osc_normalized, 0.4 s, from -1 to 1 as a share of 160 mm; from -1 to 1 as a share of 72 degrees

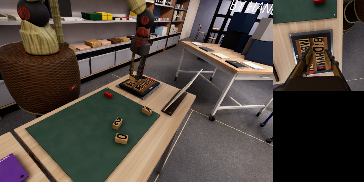R 549 115 83, -6 0 -100, -94 33 6, 41. Base. Camera 745 -567 411, -21 82 -53, 94 32 12

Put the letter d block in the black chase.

[0.125, 0.535, -0.065, 0.017, 0.027, 0.028, 0.43, 0.000, 0.000, 0.000]
